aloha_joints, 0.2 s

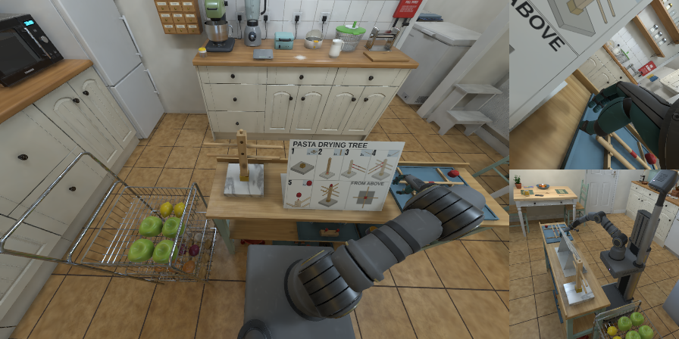R joints 61 54 -6 71 71 53 -108, 428 -443 68, 26 0 -97, 97 0 26, 28, tips 13 19 105, 18 59 105, 4 60 106. Torso joints 481. Base. Camera 15 163 687, 62 2 -78, 3 -100 0
[1.065, 0.942, -0.099, 1.235, 1.234, 0.930, -1.888, 0.35, 0.013, 0.019, 0.105, 0.018, 0.059, 0.105, 0.004, 0.060, 0.106, 0.481, 0.000, 0.000, 0.000]

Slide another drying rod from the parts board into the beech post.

[1.066, 0.944, -0.100, 1.230, 1.233, 0.933, -1.886, 0.34, 0.013, 0.020, 0.105, 0.018, 0.059, 0.106, 0.004, 0.060, 0.106, 0.481, 0.000, -0.028, 0.000]
